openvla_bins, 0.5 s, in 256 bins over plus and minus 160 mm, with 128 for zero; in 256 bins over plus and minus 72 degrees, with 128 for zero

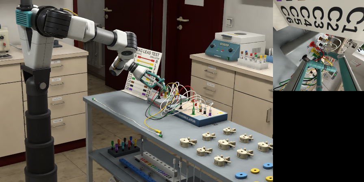R 155 -1 2426, 80 60 1, 56 -74 -38, 36, tips 0 53 154, 7 7 199, -7 8 199. Base. Camera 763, 2 -96 -28

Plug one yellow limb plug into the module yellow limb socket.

124 141 132 128 128 128 41 128 128 128 128 127 128 128 128 128 128 128 128
